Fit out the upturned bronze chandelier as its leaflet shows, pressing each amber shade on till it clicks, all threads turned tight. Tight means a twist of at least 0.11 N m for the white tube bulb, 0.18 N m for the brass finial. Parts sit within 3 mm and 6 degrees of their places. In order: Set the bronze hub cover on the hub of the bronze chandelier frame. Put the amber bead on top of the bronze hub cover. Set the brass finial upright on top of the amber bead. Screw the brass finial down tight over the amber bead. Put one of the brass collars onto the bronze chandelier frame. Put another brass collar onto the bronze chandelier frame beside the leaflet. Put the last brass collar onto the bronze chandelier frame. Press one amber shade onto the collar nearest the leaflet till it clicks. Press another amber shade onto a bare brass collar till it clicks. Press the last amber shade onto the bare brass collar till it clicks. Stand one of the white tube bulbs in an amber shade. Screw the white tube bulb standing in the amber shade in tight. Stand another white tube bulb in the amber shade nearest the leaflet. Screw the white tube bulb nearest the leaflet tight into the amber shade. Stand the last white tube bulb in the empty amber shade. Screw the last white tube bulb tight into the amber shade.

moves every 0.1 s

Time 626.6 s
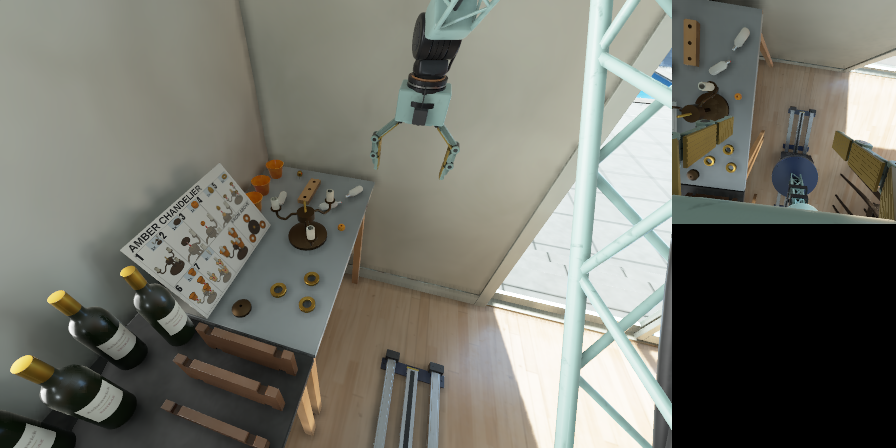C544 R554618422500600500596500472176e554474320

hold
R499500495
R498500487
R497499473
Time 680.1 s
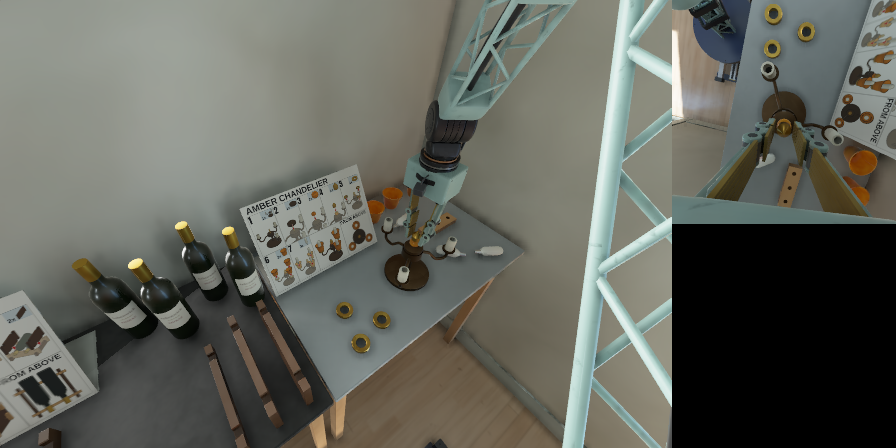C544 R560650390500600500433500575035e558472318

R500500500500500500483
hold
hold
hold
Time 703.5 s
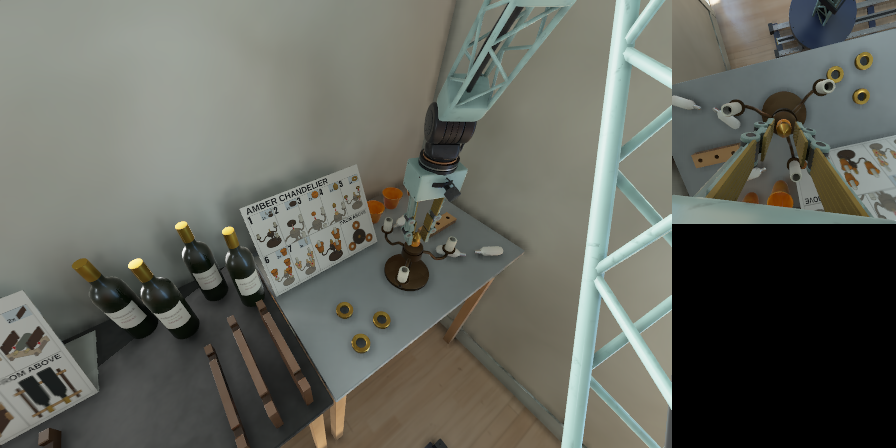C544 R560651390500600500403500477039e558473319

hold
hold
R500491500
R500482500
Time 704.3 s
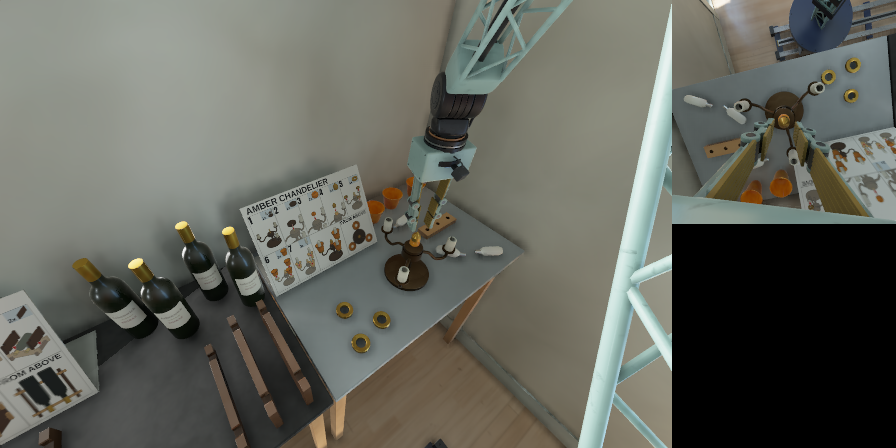C544 R560636390500600500403500477039e557466309

R500493501
R500497500
hold
hold
B499501500
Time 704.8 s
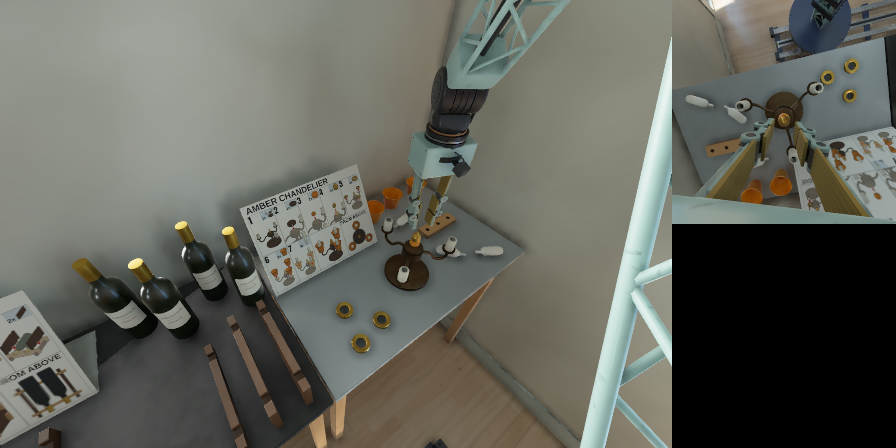C544 R560634390500600500403500477039e557466308

B492507500
B481516500
B470524500
R499500499501500500500 B465528500
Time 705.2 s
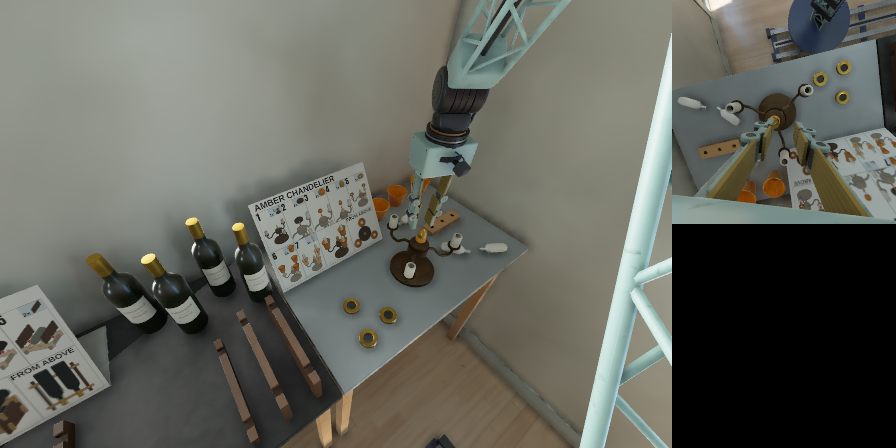C544 R560634390500600499403500477039e557466308

B468526500
B478518500
hold
hold
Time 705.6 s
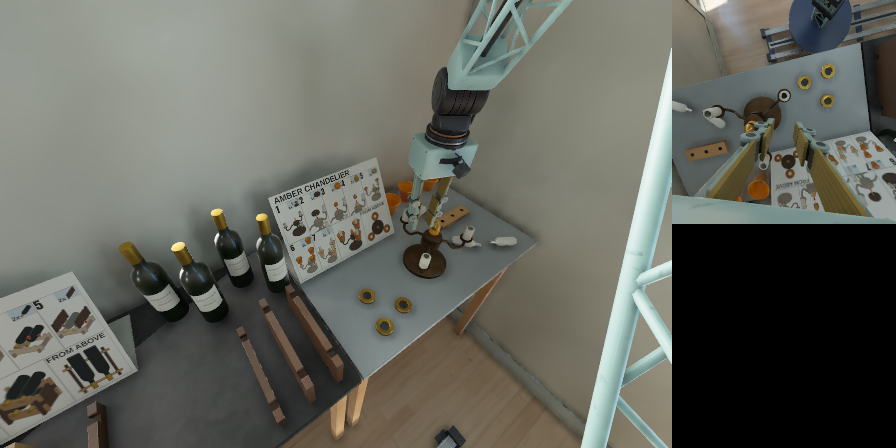C544 R561634390500600501403500477039e558465308

hold
hold
hold
hold
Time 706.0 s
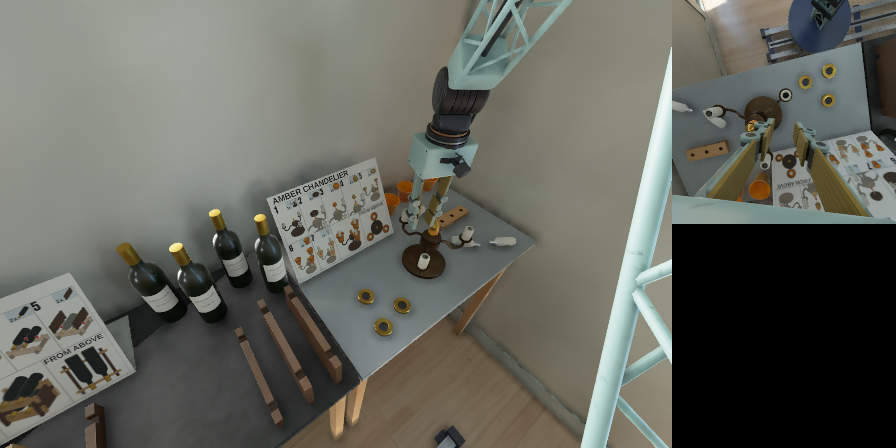C544 R560635390500600500403500477039e557465308

R499499499500494500500
R499498496500488500531
R496501488500480500500
R492505480500473500500
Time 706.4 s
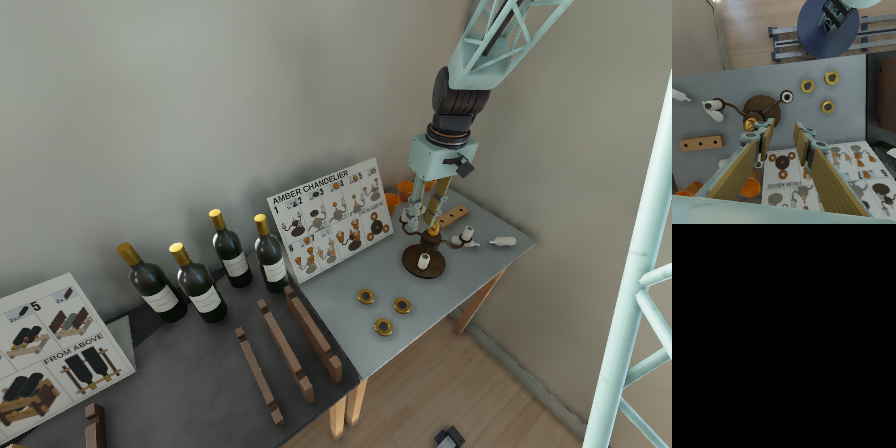C544 R560634388500600500408500461043e557465306

R489511472500469500500
R487515466499468500500
R487518463499469500500
R487519462499469500500
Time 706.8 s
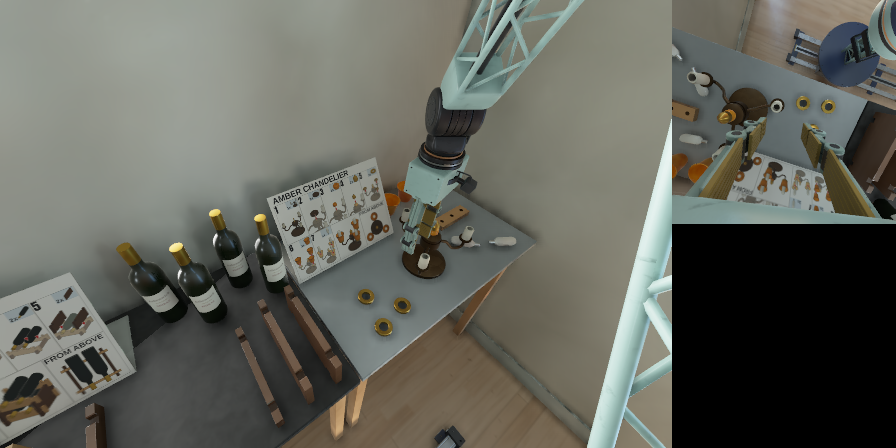C544 R555641375500600500435500424070e554462302

R489520464499471500500
R491524468499474501500
R494535475499476501500
R497546482499477501500
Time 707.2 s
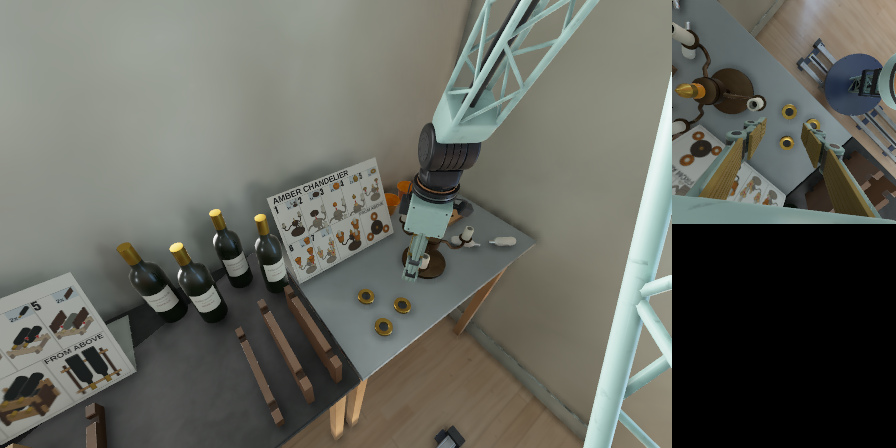C544 R551652361500600501470501405070e552463305

R499553490499480500500
R501553494499482500500
R502549497500485501500
R502542499500488501500
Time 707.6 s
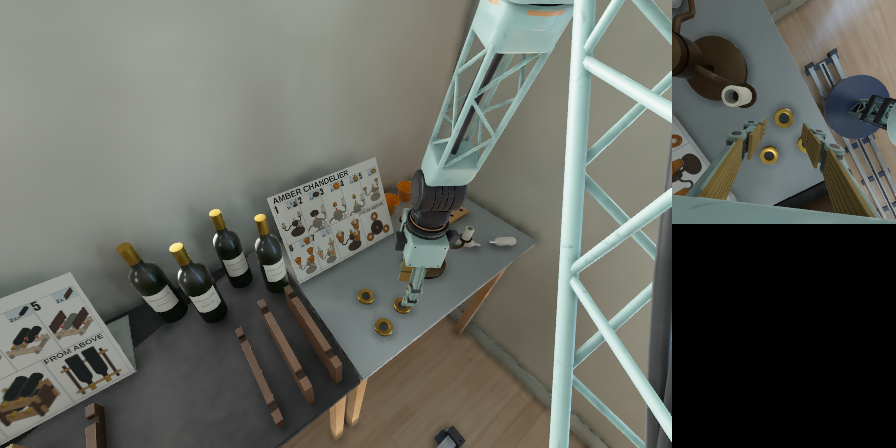C544 R551674358500600499497499400070e552476323

R502529499500492500500
R501518500501496500500
R501508500501498500500
R500502500
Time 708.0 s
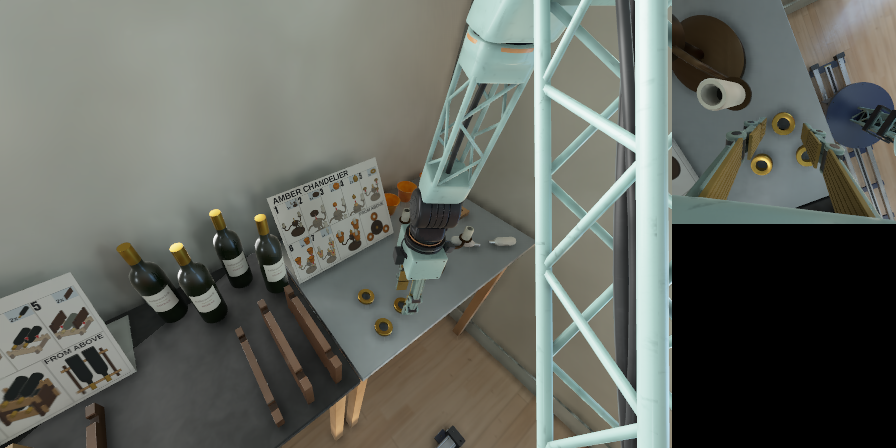C544 R551683358499600500506500400070e552483332

hold
hold
hold
hold
hold
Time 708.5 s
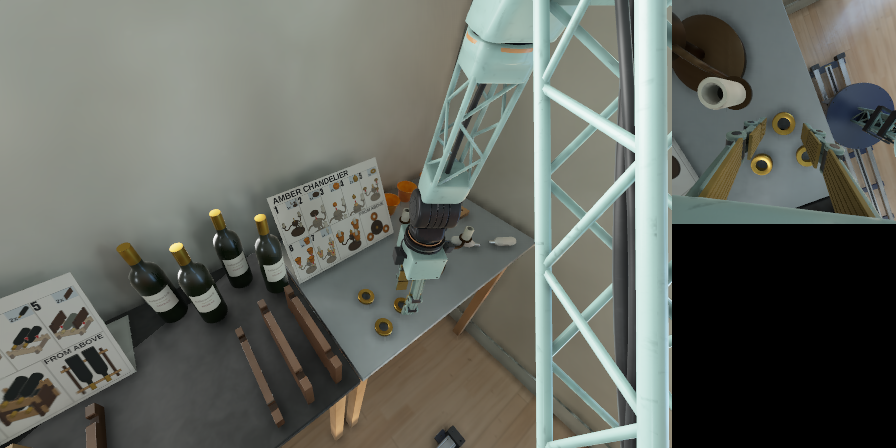C544 R551683358500600500506500400070e552483332

R501500501
hold
hold
hold
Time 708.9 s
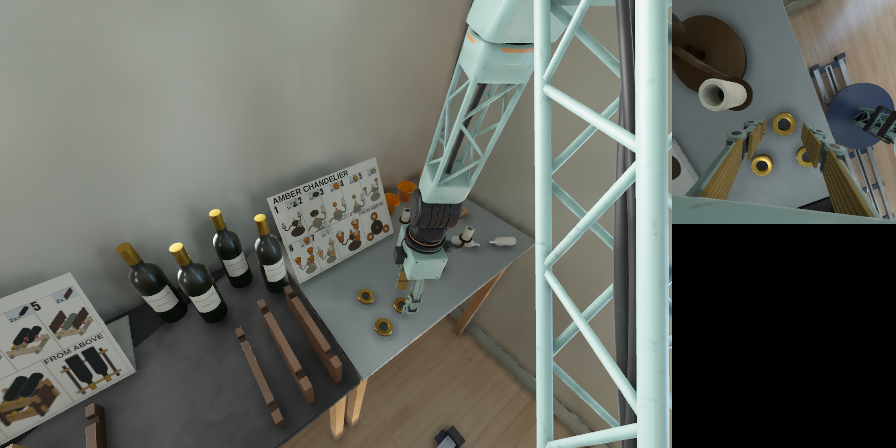C544 R551683358500600500506500400070e552483332

R500506500
R499512500
R499517500
R500516499
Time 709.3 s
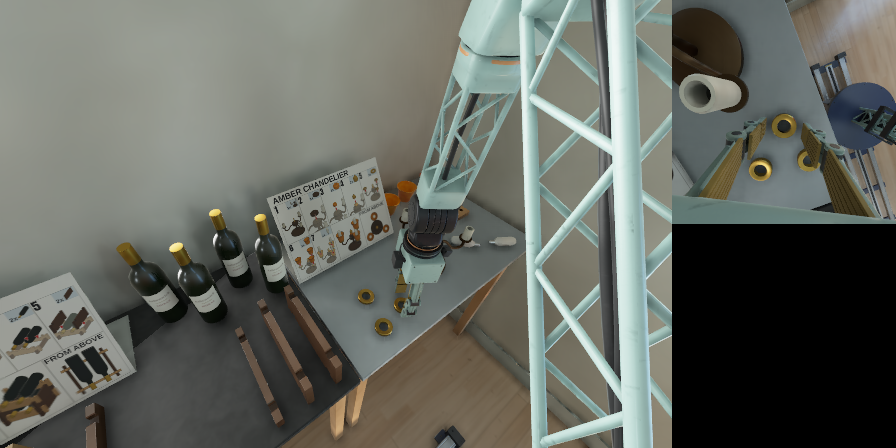C544 R551688358500600499506499400070e552487336

R500513500
R500509500
R500505500
hold
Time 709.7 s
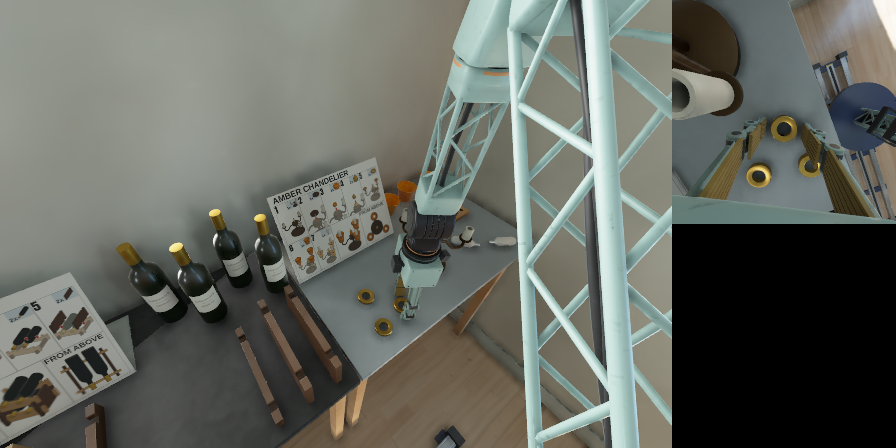C544 R551691358500600499506500400070e552490339

hold
R500500500500501500477
R500500500
R500500500500500500500
hold
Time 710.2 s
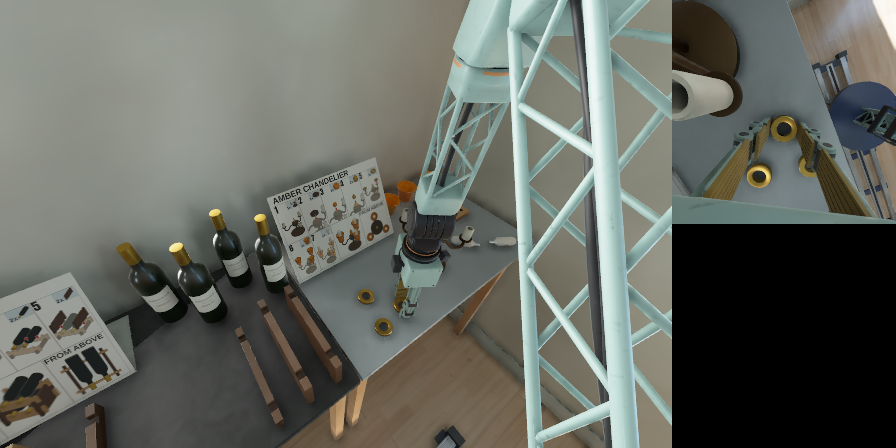C544 R551691358500600499505500400050e552490339

hold
hold
R500500500500500500496
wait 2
R500492500
R500481500
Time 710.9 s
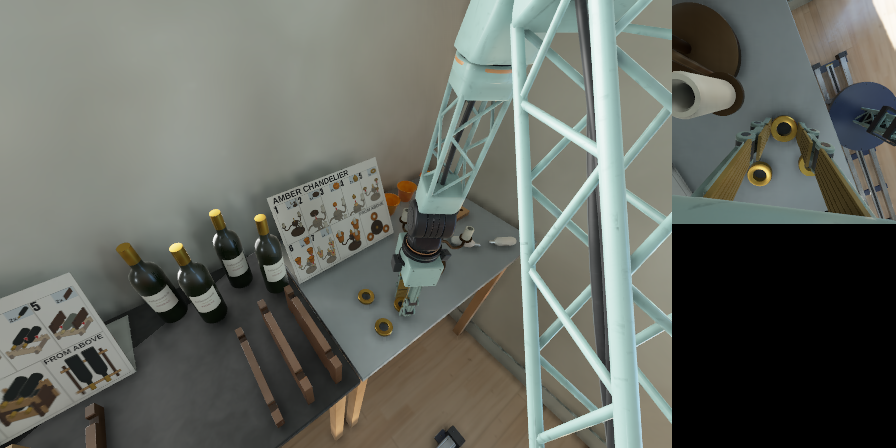C544 R551689358500600500505500400050e552489338

R501465500
R501455500
R502448501
R503447503
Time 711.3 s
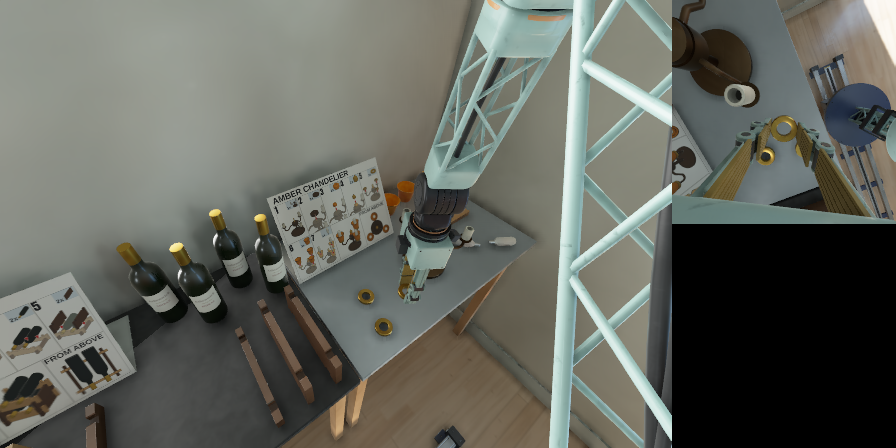C544 R552670358500600500505500400050e553476323

R505447507
R507450511
R512458519
R518468527
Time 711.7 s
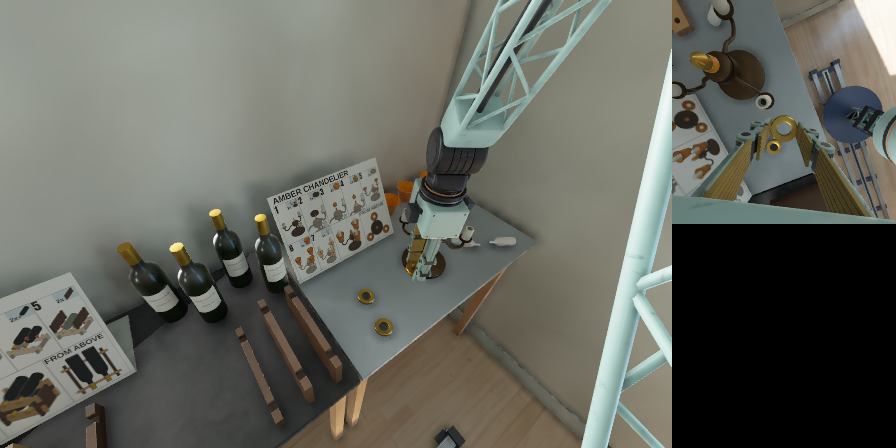C544 R556650364499600500505500400050e555464306

R523483531
R525497531
R519506523
R511508512
